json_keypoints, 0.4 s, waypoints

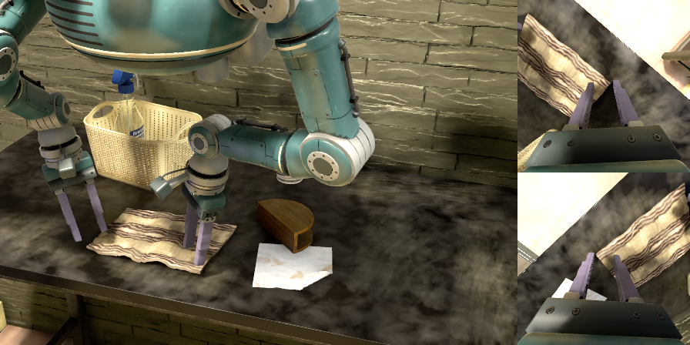R 65 18 51, -2 19 -98, 33 93 17, 36. L -20 205 52, 10 -18 -98, -91 37 -16, 36. Camera -572 -690 682, 67 59 -45, 67 -74 1
{"right": {"points": [67.7, -4.6, 168.9, 55.8, -7.6, 46.3, 73.9, 44.2, 56.0]}, "left": {"points": [-32.2, 226.5, 169.0, -45.4, 215.0, 47.0, 5.6, 194.4, 56.2]}}

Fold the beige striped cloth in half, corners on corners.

{"right": {"points": [67.0, -2.0, 163.9, 46.0, 2.8, 42.7, 87.5, 39.5, 49.7]}, "left": {"points": [-32.3, 225.0, 163.6, -44.1, 201.6, 43.2, 10.8, 208.3, 49.4]}}
